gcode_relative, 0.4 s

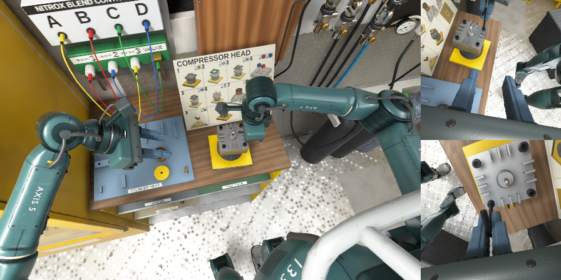R 449 -18 200, 0 -2 -100, 98 -21 0, 5. L 419 220 328, -1 -71 -71, -100 2 -1, 34. Base. Camera 190 168 807, 41 -11 -91, -26 -97 0

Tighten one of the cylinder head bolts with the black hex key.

T1 G91 G1 X1.9 Y-0.7 Z-0.1 A0.1 B-0.2 C-46.5 S0.0
